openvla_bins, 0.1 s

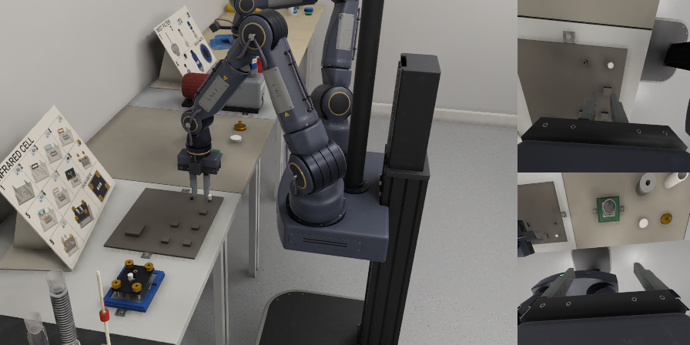R -46 -287 1683, -1 87 50, 20 -49 85, 110. L -165 53 1579, -2 87 49, 98 11 -17, 24. Base. Camera 900, 1 -87 -50

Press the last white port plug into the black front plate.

128 128 128 128 128 128 255 132 125 139 128 128 128 55 128 128 128
